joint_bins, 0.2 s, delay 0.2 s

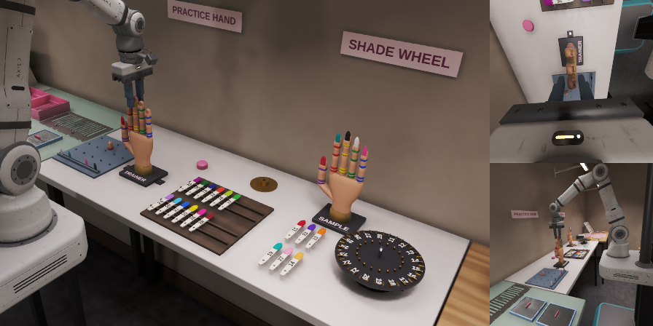R joints -10 12 111 0 56 -80, 505 80 1047, 1 0 -100, -100 -1 -1, 27. Torso joints 490. Base. Camera -358 -896 1558, 72 49 -49, 58 -82 4

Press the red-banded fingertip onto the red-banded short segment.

123 126 118 128 140 142 62 128 128 128 128
